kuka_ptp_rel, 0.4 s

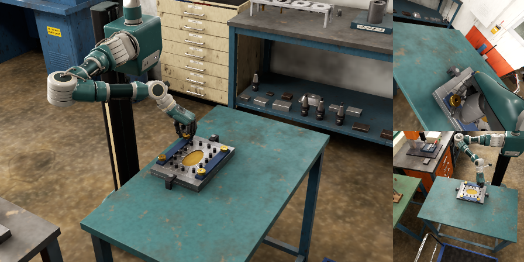R joints 115 85 -128 135 -122 49 -139, 417 -231 60, 0 0 -100, 94 33 0, 14, tips 15 26 124, 15 67 126, 6 43 74, -10 40 66, -22 39 59. Torso joints 650. Base. Camera 1163 -1477 993, -41 74 -53, 88 48 -3

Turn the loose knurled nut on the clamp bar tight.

PTP_REL {A1 -8.85, A2 -9.40, A3 8.36, A4 5.33, A5 -13.29, A6 24.55, A7 45.34}
GRIP(0.0)
SET_thumb({thumb_x 1.0, thumb_y 7.1, thumb_z -1.8})
SET_index({index_x 1.0, index_y -8.3, index_z -2.4})
SET_middle({middle_x 0.1, middle_y -0.1, middle_z -2.2})
SET_ring({ring_x 0.0, ring_y 0.1, ring_z -1.0})
SET_torso({t1 -3.5})
